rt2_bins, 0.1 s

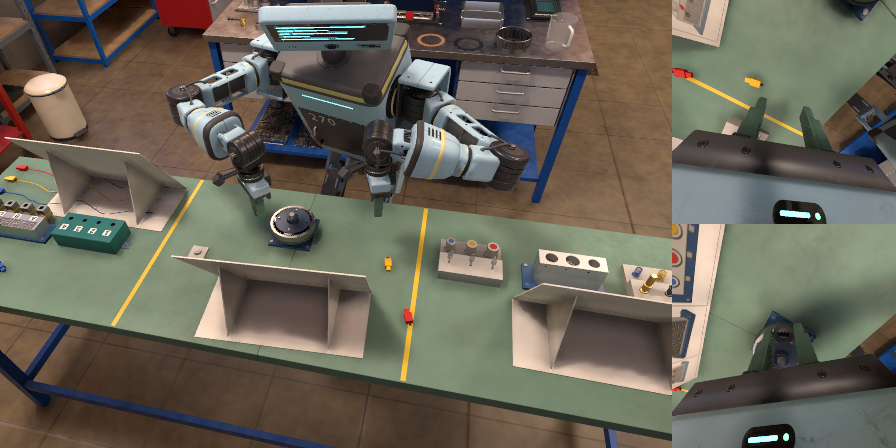R 501 -37 124, 1 0 -100, -50 -87 -1, 27. L 382 263 169, 0 0 -100, -82 -57 0, 48. Base. Camera 1221 633 1055, -60 -35 -72, -48 88 -3

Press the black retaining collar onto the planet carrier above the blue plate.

0 116 141 131 128 128 128 255 128 128 128 128 128 128 144 128 128 128
